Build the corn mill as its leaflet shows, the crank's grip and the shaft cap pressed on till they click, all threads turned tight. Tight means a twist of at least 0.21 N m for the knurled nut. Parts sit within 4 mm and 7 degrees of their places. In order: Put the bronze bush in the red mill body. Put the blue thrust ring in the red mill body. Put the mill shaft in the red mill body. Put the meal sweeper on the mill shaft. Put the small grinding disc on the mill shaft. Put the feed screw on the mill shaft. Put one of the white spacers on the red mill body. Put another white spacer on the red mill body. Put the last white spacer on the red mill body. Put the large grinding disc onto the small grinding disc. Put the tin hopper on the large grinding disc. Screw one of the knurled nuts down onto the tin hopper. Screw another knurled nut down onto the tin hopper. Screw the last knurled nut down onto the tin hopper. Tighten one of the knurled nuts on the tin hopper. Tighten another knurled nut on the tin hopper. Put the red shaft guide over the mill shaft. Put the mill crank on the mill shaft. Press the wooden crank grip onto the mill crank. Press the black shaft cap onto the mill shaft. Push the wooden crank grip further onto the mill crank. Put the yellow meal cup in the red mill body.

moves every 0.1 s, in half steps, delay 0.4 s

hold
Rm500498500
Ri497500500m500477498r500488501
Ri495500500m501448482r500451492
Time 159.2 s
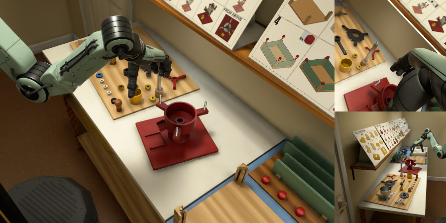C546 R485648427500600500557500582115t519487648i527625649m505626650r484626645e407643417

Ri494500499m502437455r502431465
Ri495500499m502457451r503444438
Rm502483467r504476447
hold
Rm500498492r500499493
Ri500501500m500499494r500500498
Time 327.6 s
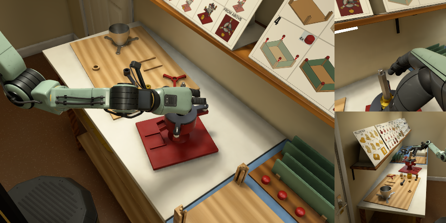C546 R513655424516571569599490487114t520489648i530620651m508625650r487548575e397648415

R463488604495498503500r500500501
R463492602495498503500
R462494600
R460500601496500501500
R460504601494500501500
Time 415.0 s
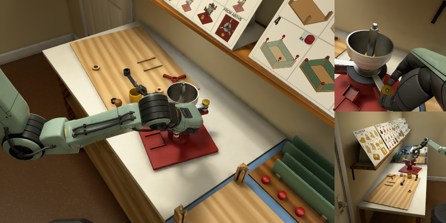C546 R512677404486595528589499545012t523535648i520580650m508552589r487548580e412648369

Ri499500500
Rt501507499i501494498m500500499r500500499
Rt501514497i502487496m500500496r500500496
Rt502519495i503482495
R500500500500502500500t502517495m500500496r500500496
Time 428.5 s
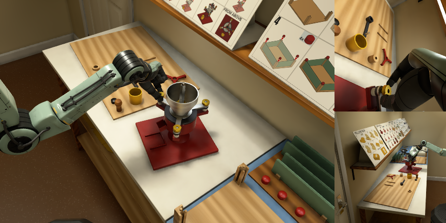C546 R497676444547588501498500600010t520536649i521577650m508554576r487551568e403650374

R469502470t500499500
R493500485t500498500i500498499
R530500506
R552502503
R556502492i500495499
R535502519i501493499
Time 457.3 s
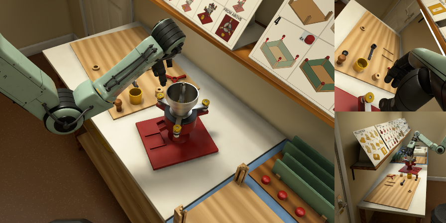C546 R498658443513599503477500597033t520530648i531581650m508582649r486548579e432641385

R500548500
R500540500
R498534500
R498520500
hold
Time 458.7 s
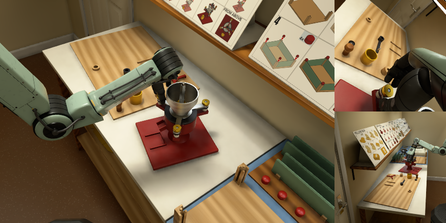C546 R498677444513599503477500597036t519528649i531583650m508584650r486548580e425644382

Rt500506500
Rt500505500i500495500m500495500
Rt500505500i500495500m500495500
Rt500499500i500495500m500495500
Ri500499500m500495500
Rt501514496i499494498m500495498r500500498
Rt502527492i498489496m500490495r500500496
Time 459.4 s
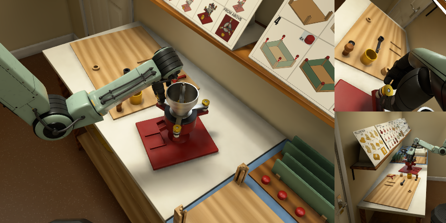C546 R498677444513599503477500597023t520535649i531577650m508577650r486548580e425644382

Rt502527491i498489496m500490494
Ri498488496m499489495r500500496
Rt502526491i498487496m499488495r500500497
Rt502529489i498485495m499486494r500500497
Rm500487494r500501497
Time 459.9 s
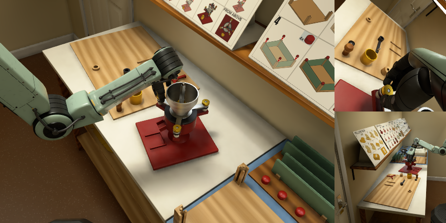C546 R498677443513599503477500597018t520537649i531574650m508574650r487549577e425644382

R500498502500508500500t503532487i497484494m500486493r500501497
R501500504500520500500t503534486i497483494m500485493r500501497
R499500504500530498500r500501497
R499500504500534498500m499486494
R501500504500534500500
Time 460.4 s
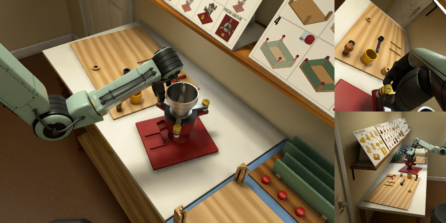C546 R498677443513599503479500598017t520538648i531574650m508573649r486549572e425644382

R503500503500534500500t507534486r500501499
R503500503500534498500
R503500503500534498500
R505498503500534498500t512534486i497487495
R505498503500534498500
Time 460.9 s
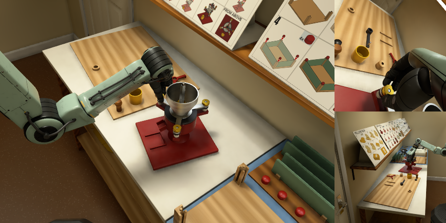C546 R497678444513599499507500600015t515538648i532572649m508573649r486550568e417647380

R505498503502536498500t514535486
R505498503502536498500
R505498503500536498500
R505498503500536498500t516535486i496487495m499485493
R507498503500528498500
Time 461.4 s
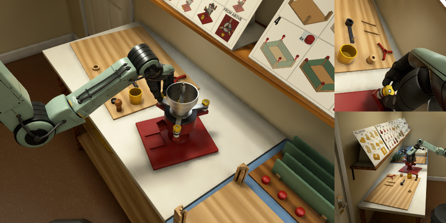C546 R497678444512599495538500593015t513538648i532571649m508573649r486551568e411648379

hold
R506498501t517535485
hold
Rt518536485i496487495
hold
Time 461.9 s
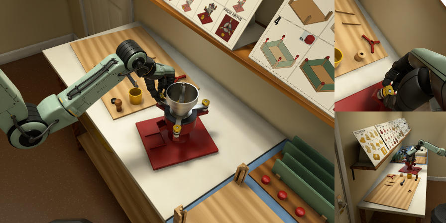C546 R497678444511599492561500579015t513538648i532570649m507573649r486551568e408649379

hold
R502500500500500500500
Rt518536485
hold
hold
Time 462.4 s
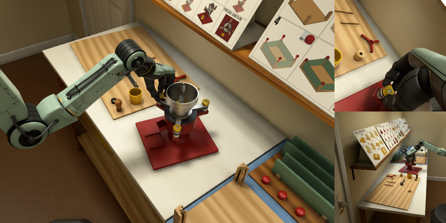C546 R497678444511599492561500579015t514538648i531571649m507573649r486551568e408649379

R500500500500500500500
hold
hold
hold
R500500500500500500500t517536484i496485494
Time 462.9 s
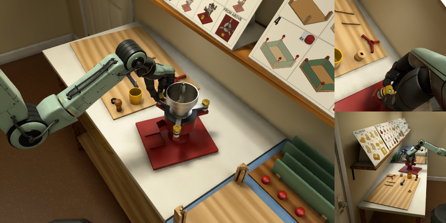C546 R497677444511599492560500580016t517538648i531571649m507574649r486551568e408649379

hold
hold
hold
Rt513529489i498487495m500487494
Rt494507498i500496499m501495498
Rt483481507i501503501m500501501
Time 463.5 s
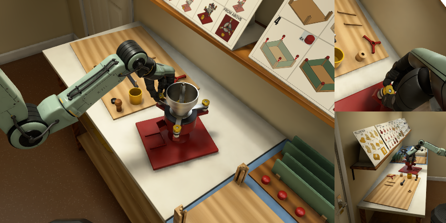C546 R497678444511599492558500581016t518538648i530572649m506574649r486551568e408649378

Rt484481506i501504501m500503501
Rt487485504i500504501
Rt490487503i500503500m500501499
Rt490493500i500504500m500501499
Rt493491499i500507500m500506499r500499503
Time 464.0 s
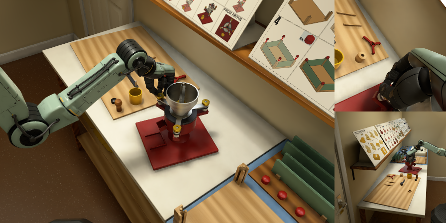C546 R496677445511599493559500581006t531549646i530571649m506575650r486551568e408649379

Rt495489499i500511500m501509500r500499506
Rt500495500m502506500r500499506
Rt503500501i500503501m501501501r500499507
R502500502500496498500i500499501r500499506
R506500501500486498500m500499500r500499504
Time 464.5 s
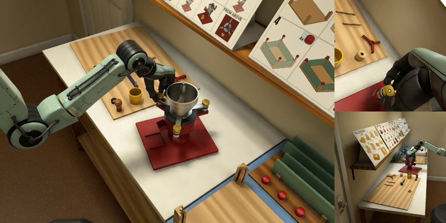C546 R497678444511599492559500581030t517530648i530579649m506580649r486551569e408649378

R506498499500474500500r500499502
R502498500500466500500
R500500500500464500500
R500500498500464502500
R500498498500464500500
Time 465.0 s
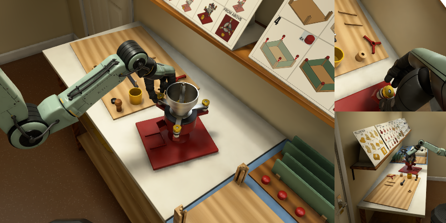C546 R498677444512599493550500587036t519528649i531584650m508583650r487549579e409648379

R500500500500464500500
R500500500500464502500
R500500498500464502500
R502498498500464500500
R500500498498466500500
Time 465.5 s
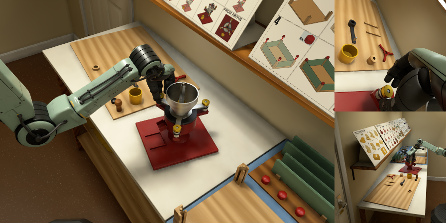C546 R498677444514599497520500598036t519528649i531584650m508583650r487548579e416647380

R500500500498470500500
R500500500500476502500
R500498500500486502500
hold
hold
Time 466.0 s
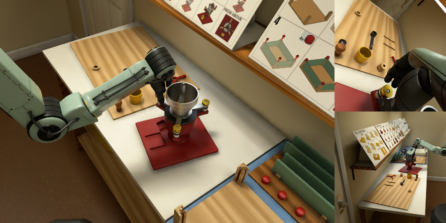C546 R498677444514599502486500599036t519528649i531584650m508583650r487548579e424644382

hold
R500500500t500504500i500496500m500497500
Rt500506500i500494500m500496500
Ri500494500m500496500
Rt500505500i500494500m500496500
Rt500505500i500494500m500496501
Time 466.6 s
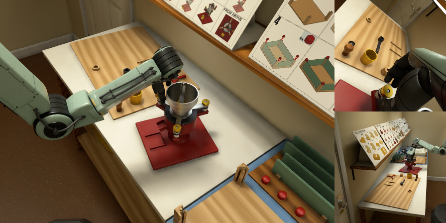C546 R498677444513599503477500597036t519528649i531584650m508583650r487548579e426644382

Rt500500499i500494499m500496500
Ri500499500m500495500
Ri500499499m501494499
hold
Ri500498499m501500500
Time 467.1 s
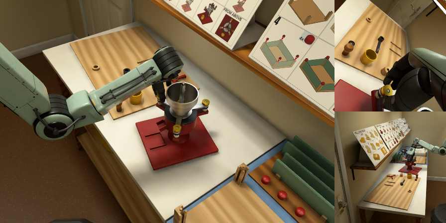C546 R498677444513599503477500597022t519534649i531575651m508576650r487548579e426644382

Rt501512498i499492498m499495498r500500499
Rt503524493i498486496m499489495r500500497
Rt504534488i497482494m498484492r500500496
Rt503527491i497485495m499487494r500500496
Rt503522493i497487496m500490496r500500497
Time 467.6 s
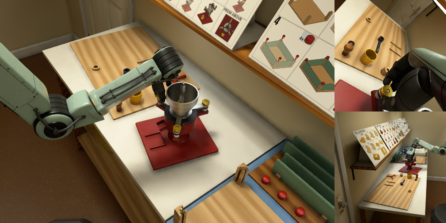C546 R498677444513599503477500597019t519535648i531574650m508571650r487548579e426644382

Rr500500497
Rr500501497
hold
R498500498500506500500m499490495r500501497
R498500500500520500500
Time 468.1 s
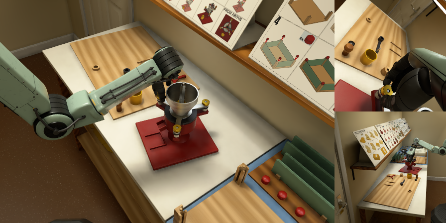C546 R498677444513599503477500597017t519536648i531574650m508571650r487548573e426644382

R498500500500530500500t504524492i498486495m499489495r500501497
R498500500500534498500t505526491i498486495m499488494r500501498
R500500500500534498500t507529489i498485494m499486493r500502499
R500500500500534500500t509532488i497484494m499484492r500501499
R500498502500534500500m499483492
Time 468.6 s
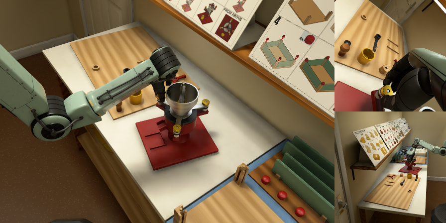C546 R498677444513599501493500600017t516536648i531572650m508571650r487550568e422645381

R500498500500534498500t512532488
R498498500500534498500
R496498501500534500500
R496498501500534500500t514532488i496483494m499487494
R497498503500534498500
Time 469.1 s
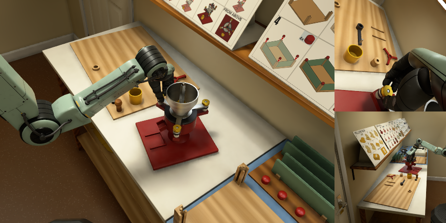C546 R498677444513599497522500597014t514537648i531572650m508569649r487551567e415647380

R498498502500536498500t518532487m499487493
R498498500498536500500
R495498503498528500500
Rt517531488i497480492m500494497
R491498506500504500500t518531488m500497499
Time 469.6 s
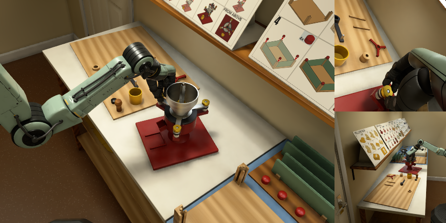C546 R499677444512599493552499585013t511538647i531572650m508568648r487551567e409648379

R491498506
Rt519532487
hold
hold
Rt511518495i498489496m500498499
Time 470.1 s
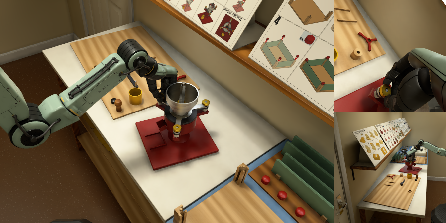C546 R499677443511599491563500578011t513538647i531573650m508563646r486552567e408649379

R491496506t501502500i500499500m500499500
Rt500499500i500501500m500501500
R491492506
R491472504t501500500i500501500m500501500
R493450504t501500500m500501500
R496424501500496500500t500496500i500504500m500503499
R501404494500492500500t503493500i500507499m500512501r500498506
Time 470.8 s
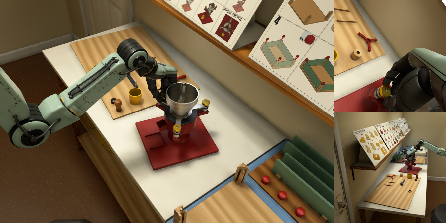C546 R499676444511599491563500578015t512536647i531575650m507565647r486551567e408649379

R505398485500484502500t505492501i500508500m501515503
R507402476498476502500t505496501m501512503r500499506
R506422472498468502500r500499507
R506444470500464502500t502500500m500503500
R505464468500464500500
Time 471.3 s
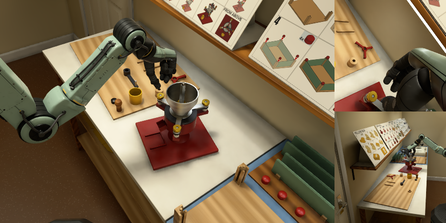C546 R498655442512599493558499582030t516530648i531581650m508577648r487550572e416646383

R507478468498462500500r500500502
R512490469498462502500r500500501
R516494472500464502500
R522498479500464500500
R529502484498464500500
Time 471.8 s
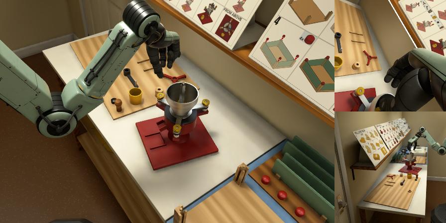C546 R500641434514599496528499596036t519528648i531584650m508583649r487548579e429642383

R537506490498464500500
R546510494500464500500
R558516502500464500500
R568520510500466500500
R569524516500470500500
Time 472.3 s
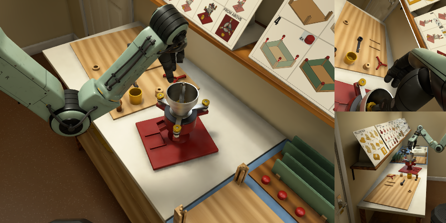C546 R507641429514599501493500600036t519528648i531584650m508583649r487548580e441637381

R565526519500474500500
R561530520500476498500
R555540517500480498500
R546546515500484498500
R531542510500488498500
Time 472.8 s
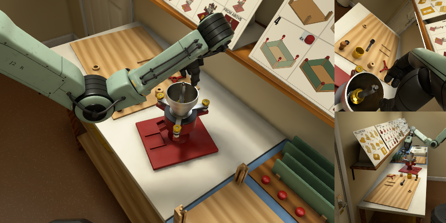C546 R525647432512599505462499592036t519528648i531584650m508583649r487548580e458625384

R520534506502492498500
R513532503502496498500
R511532502500498498500
R509532502500498498500
R507532503500498498500
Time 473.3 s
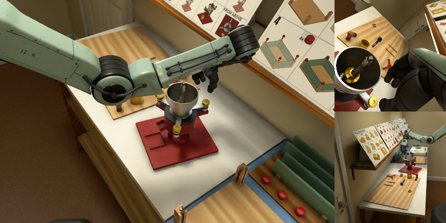C546 R536658436511599507448499585036t519528648i531584650m508583649r487548580e467615387

R505534503500498498500
R502532502
R502532500
R500532500
R500532500
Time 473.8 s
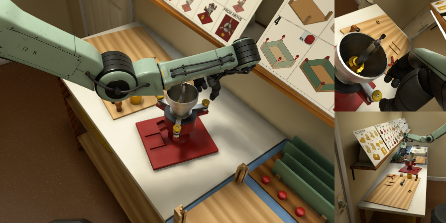C546 R538669436511599507446500584036t519528648i531584650m508583649r487548580e469612388

R500530500500498500500
R500516500
hold
R500500500
hold
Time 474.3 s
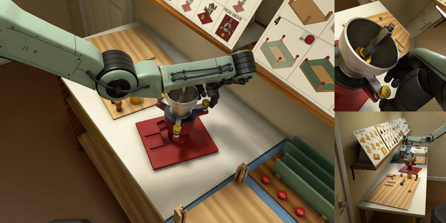C546 R538677436511599508445500584036t519528648i531584650m508583649r487548580e470611388

hold
Rt500501500i499496499m500499500
Rt500504500i499493499m500496500
Ri500494500
Rt500504500i500496500m500496500
Rt500503500i500496500m500496500
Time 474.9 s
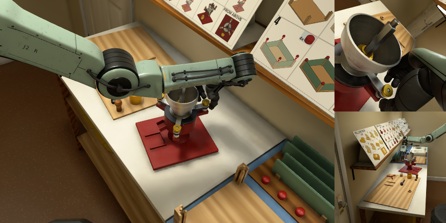C546 R538677436512599508445500584035t519529648i531583650m508583649r487548580e470611388

Rt500503500i500495500m500496500
Rt500503500i501500500m500496500
Rt500499500i500501499m500496500
Rm500495500
Rt501511497i499492498m500496498r500500499
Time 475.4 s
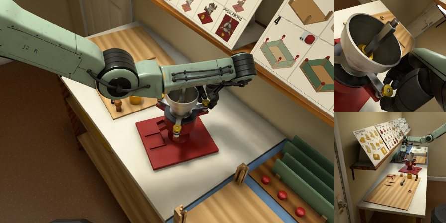C546 R538677436512599508445500584024t520534648i531576650m508577649r487548580e470611388

Rt502520495i498488498m499492496r500500496
Rt502523493i498488497m499491495
Rt502523493i498488497m499490496r500500496
Rt502524492i498486495m500490495r500500497
Rt502527491i497484495m500489495r500500497
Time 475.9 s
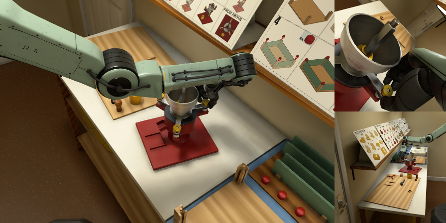C546 R538677436512599508445500584020t520535648i531574649m508574650r487549579e470611388

Rt502530488i497483493m500488494r500501497
R498500500500502500500t503532487i497482493m500487494r500501497
R498500500500514500500r500501497
R496498501500526500500t502531488r500501497
R496498501500530500500
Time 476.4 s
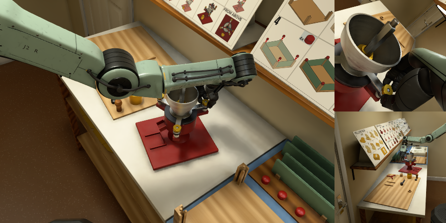C546 R538677436511599508445500584017t520537648i531574650m508572649r487549572e470611388

R498500502500532500500t504531488m499487494r500501498
R498498502500532498500
R498498502500532498500
R501498504502532500500t509531488r500501500
R501498504502532498500
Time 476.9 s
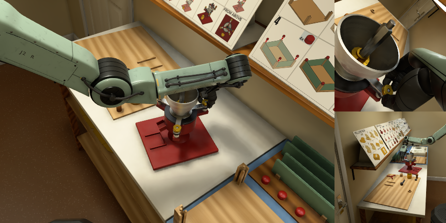C546 R538677436512599505463500593016t517538648i532572649m508573649r487550568e463620386

R501498504500534498500t512531488
R503498503500532500500
R503498503500518498500
R502498502500506498500t513532487
R502498502
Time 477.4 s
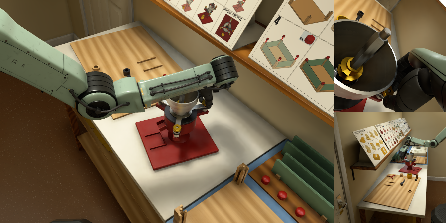C546 R538677436513599501497500600015t514538648i532571649m508573649r487552567e453628384

hold
hold
Rt507517495i497492497m499493497
Rt499500500i500499500m500499500
Rt500499500i500501500m500501500
